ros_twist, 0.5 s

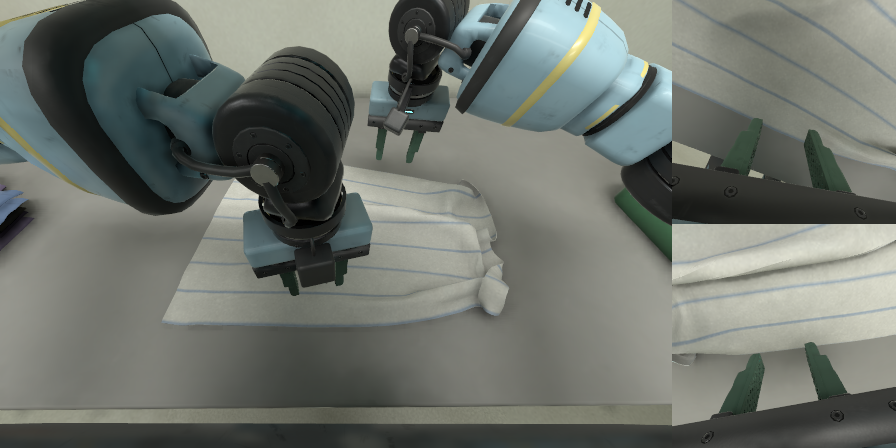R 620 -108 87, 16 -2 -99, 16 99 0, 45. L 370 26 79, 0 -1 -100, 24 -97 1, 46. Base. Head 0 52. Camera 228 0 372, 62 0 -78, 0 -100 0

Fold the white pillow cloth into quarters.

right_twist: {linear: {x: 0.079, y: 0.079, z: -0.040}, angular: {x: -0.01, y: -0.02, z: -0.11}}
right_gripper: {position: 0.045}
left_twist: {linear: {x: -0.004, y: -0.101, z: -0.026}, angular: {x: 0.01, y: 0.01, z: -0.39}}
left_gripper: {position: 0.046}
cmd_vel: {linear: {x: 0.000, y: 0.000}, angular: {z: 0.000}}
head: {pan: 0.00, tilt: 0.00}
